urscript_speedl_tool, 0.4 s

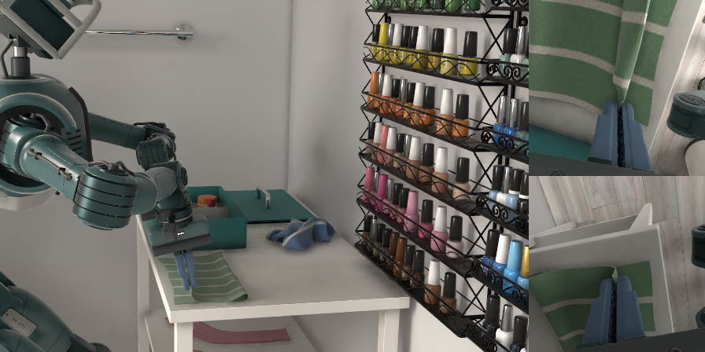R -132 532 1538, 20 98 5, -96 20 -21, 3. L -190 534 1795, 20 98 4, -96 20 -20, 3. Base. Camera 1273, 0 20 98, 100 -2 0

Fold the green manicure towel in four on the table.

speedl(in_tool([0.002, 0.000, 0.001, 0.00, 0.00, 0.00]), a=5) # right
rq_move(213) # right
speedl(in_tool([0.000, 0.000, 0.000, 0.00, 0.00, 0.00]), a=5) # left
rq_move(214) # left
set_base([0.000, 0.000, 0.000])
